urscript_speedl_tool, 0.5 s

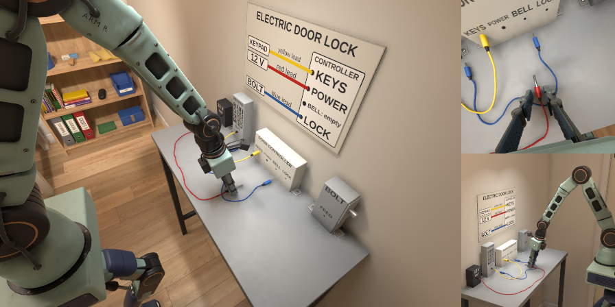R 0 586 466, 22 97 12, 44 0 -90, 28. Base. Camera 615, 0 69 72, 100 0 0

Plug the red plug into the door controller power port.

speedl(in_tool([-0.003, 0.000, 0.013, 0.00, 0.00, 0.00]), a=5)
rq_move(204)
set_base([0.000, 0.000, 0.000])
